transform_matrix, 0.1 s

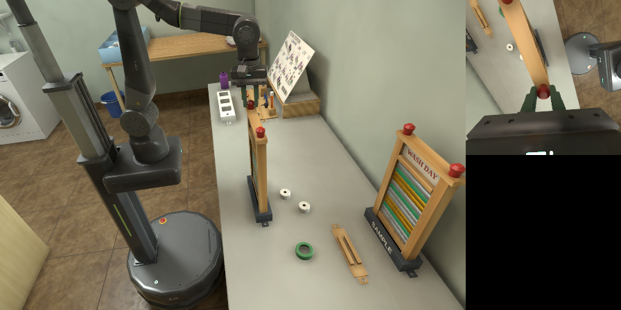R 474 -150 387, 0 0 -100, -97 26 0, 26. Base. Camera 358 -955 814, 4 78 -62, 99 -12 -9
matrix: -0.259 -0.966 0.000 0.474 -0.966 0.259 -0.004 -0.150 0.003 -0.001 -1.000 0.387; gripper: 0.026
base: 0.000 0.000 0.000

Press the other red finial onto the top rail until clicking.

matrix: -0.259 -0.966 0.000 0.473 -0.966 0.259 -0.003 -0.150 0.002 -0.001 -1.000 0.380; gripper: 0.000
